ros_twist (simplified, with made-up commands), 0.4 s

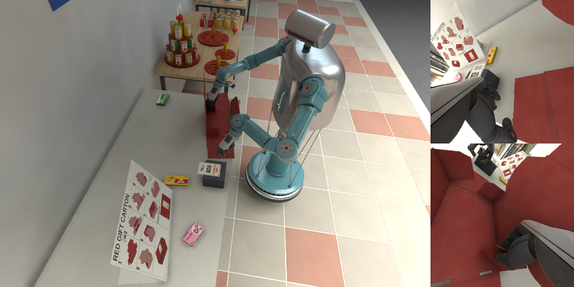R 533 -85 836, 6 -9 -99, 62 79 -3, 0, tips 15 40 123, 17 51 124, 6 45 63. L 451 301 833, -13 -12 -98, -73 -66 18, 28, tips 16 -17 106, 16 -77 107, 6 -44 74. Base. Camera 555 1197 1912, -3 -66 -75, -100 0 4

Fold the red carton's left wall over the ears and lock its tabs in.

right_twist: {linear: {x: -0.002, y: 0.000, z: 0.001}, angular: {x: 0.00, y: 0.00, z: 0.00}}
right_gripper: {position: 0.000}
right_thumb: {thumb_x: 0.000, thumb_y: 0.000, thumb_z: 0.000}
right_index: {index_x: 0.000, index_y: 0.000, index_z: 0.000}
right_middle: {middle_x: 0.000, middle_y: 0.000, middle_z: 0.000}
left_twist: {linear: {x: 0.000, y: 0.003, z: -0.107}, angular: {x: 0.00, y: 0.00, z: 0.00}}
left_gripper: {position: 0.027}
left_thumb: {thumb_x: 0.000, thumb_y: 0.000, thumb_z: 0.000}
left_index: {index_x: 0.000, index_y: 0.000, index_z: 0.000}
left_middle: {middle_x: 0.000, middle_y: 0.000, middle_z: 0.000}
cmd_vel: {linear: {x: 0.000, y: 0.000}, angular: {z: 0.000}}
